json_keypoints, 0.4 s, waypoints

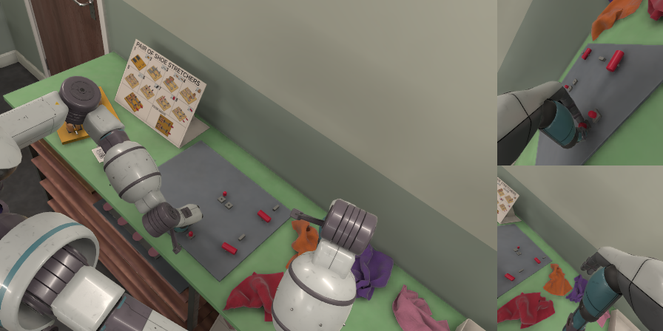R 465 -672 458, 0 0 -100, 100 0 0, 119, tips 21 -14 152, 30 130 154, 6 130 155. L 548 -209 36, 16 30 -94, -93 36 -4, 0, tips 21 -42 153, 24 -72 155, 9 -54 89. Base. Camera -157 -662 1303, 63 23 -74, 46 -88 13
{"right": {"points": [465.1, -672.2, 578.3, 395.7, -672.1, 458.2, 534.7, -672.1, 458.5], "thumb": [21.3, -13.6, 151.9], "index": [30.0, 129.6, 153.6], "middle": [5.7, 130.3, 154.5]}, "left": {"points": [528.6, -245.7, 148.4, 538.4, -205.4, 35.3, 557.4, -212.8, 36.2], "thumb": [21.4, -42.1, 152.7], "index": [24.4, -72.0, 154.5], "middle": [8.6, -53.7, 89.0]}, "base": [0.0, 0.0, 0.000]}

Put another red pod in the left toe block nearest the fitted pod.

{"right": {"points": [465.0, -672.2, 578.4, 395.7, -672.1, 458.3, 534.7, -672.1, 458.5]}, "left": {"points": [528.5, -245.6, 153.4, 538.5, -205.5, 40.3, 557.1, -212.7, 41.2], "thumb": [23.1, -54.2, 149.2], "index": [26.0, -61.6, 151.0], "middle": [8.6, -54.1, 83.6]}, "base": [0.1, 0.1, 0.000]}
